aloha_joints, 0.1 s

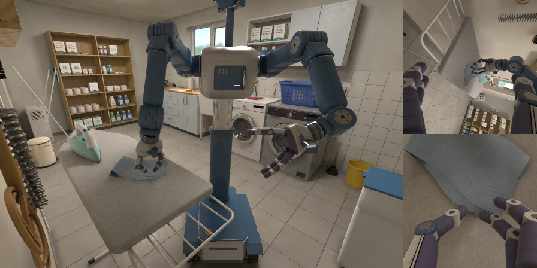R joints 114 9 79 -23 -51 -120, 539 -342 930, -27 -21 -94, -63 78 1, 28, tips 0 -12 145, 12 45 147, -12 21 147. L joints 109 3 68 73 -71 43, 651 37 1052, 5 -91 -40, 1 -40 92, 126, tips 0 76 146, 12 -74 147, -12 -74 147. Torso joints 838. Camera 1152 -136 1296, -94 -1 -34, -1 100 0
[1.903, 0.054, 1.178, 1.283, -1.245, 0.744, 1.00, 0.000, 0.076, 0.146, 0.012, -0.074, 0.147, -0.012, -0.074, 0.147, 1.992, 0.164, 1.371, -0.407, -0.893, -2.091, 0.22, 0.000, -0.012, 0.145, 0.012, 0.045, 0.147, -0.012, 0.021, 0.147, 0.838]

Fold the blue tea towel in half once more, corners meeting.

[1.903, 0.054, 1.177, 1.283, -1.245, 0.745, 1.00, 0.000, 0.075, 0.145, 0.012, -0.073, 0.147, -0.012, -0.073, 0.147, 1.961, 0.163, 1.353, -0.403, -0.877, -2.098, 0.22, 0.000, -0.012, 0.145, 0.012, 0.044, 0.147, -0.012, 0.022, 0.147, 0.838]
